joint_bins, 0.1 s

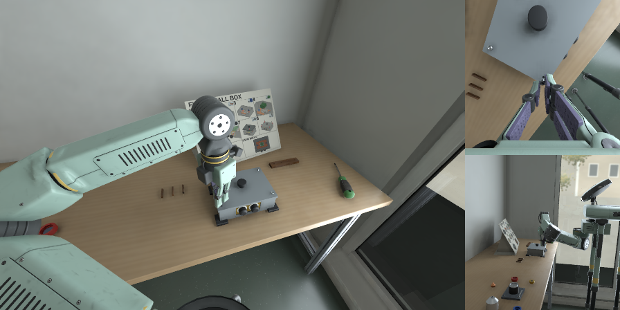R joints -58 106 63 130 61 98 -19, 537 -67 111, 2 -1 -100, -86 -51 -1, 8. Torso joints 598. Base. Head -16 37. Camera 239 -23 491, 77 -21 -61, -27 -96 0

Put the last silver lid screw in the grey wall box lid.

128 128 129 129 128 127 128 0 128 128 128 128 128 128
